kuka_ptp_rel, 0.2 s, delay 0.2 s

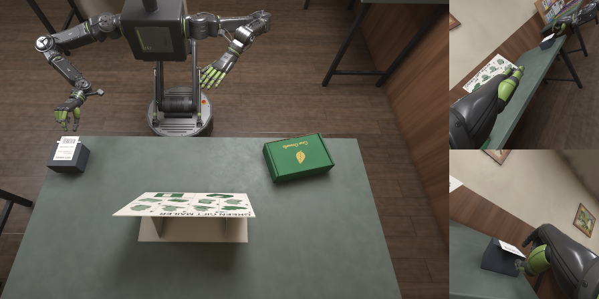R joints 62 74 -79 121 -28 -56 114, 567 -327 871, 85 -2 -52, 51 -17 84, 19, tips 16 22 124, 16 69 125, 6 43 74, -9 40 66, -21 39 59. L joints 103 102 -78 128 116 -56 -14, 357 305 938, 25 -22 -94, -72 61 -34, 29, tips 55 -104 74, 27 -143 97, 4 -153 102, -18 -145 97, -40 -123 85. Torso joints 226. Base. Camera 1130 340 1763, -46 1 -89, 0 100 1

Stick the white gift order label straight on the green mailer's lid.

R: PTP_REL {A1 0.35, A2 -2.14, A3 0.52, A4 -3.35, A5 0.24, A6 1.51, A7 -0.25}
R: GRIP(7.7)
R: SET_thumb({thumb_x 0.9, thumb_y 6.7, thumb_z -1.0})
R: SET_index({index_x 0.3, index_y -8.1, index_z -2.1})
R: SET_middle({middle_x 0.0, middle_y -0.2, middle_z -2.9})
R: SET_ring({ring_x 0.3, ring_y -0.2, ring_z -1.4})
R: SET_little({little_x -0.3, little_y 1.2, little_z -1.3})
L: GRIP(29.7)
